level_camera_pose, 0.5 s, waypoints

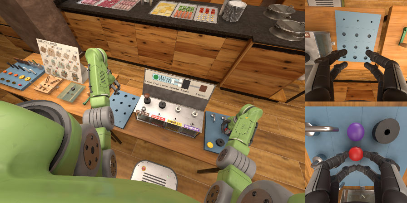R 503 783 274, 0 100 0, -25 0 -97, 30, tips 19 -23 146, 18 23 146, -18 6 140, -18 -6 140. L -269 601 482, 0 100 0, -95 0 32, 44, tips 18 30 146, 18 -30 147, -18 -30 147, -18 30 147. Base. Camera 831, 0 84 55, 100 0 0
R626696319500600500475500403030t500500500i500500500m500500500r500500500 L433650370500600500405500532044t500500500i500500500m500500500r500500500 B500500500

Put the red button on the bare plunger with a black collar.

R621675320500600500456500410015t500511498i500486496m500503502r500497502
